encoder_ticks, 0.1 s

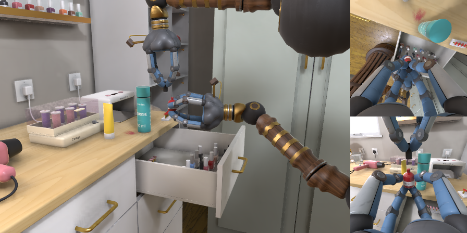R joints 61 -15 -63 126 50 -52 82, 664 17 300, 77 64 0, 45 -54 -71, 22, tips 0 -31 178, 32 0 178, 1 10 178, -10 -1 178. L joints -62 100 86 93 -98 -97 149, 687 37 405, -4 -8 -100, 100 1 -4, 11, tips 0 15 178, 15 0 179, 0 -15 178, -15 1 178. Torso joints 258. Camera -99 684 532, 73 -64 -24, -66 -75 0
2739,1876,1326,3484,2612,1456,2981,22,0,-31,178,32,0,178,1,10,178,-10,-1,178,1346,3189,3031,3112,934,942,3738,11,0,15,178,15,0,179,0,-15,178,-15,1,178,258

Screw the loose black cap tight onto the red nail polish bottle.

2741,1877,1323,3483,2609,1457,2984,7,0,-24,175,23,-2,174,-1,-3,170,0,-1,172,1311,3182,3032,3138,931,956,3753,0,0,1,170,-7,2,165,-2,5,165,6,-1,165,257
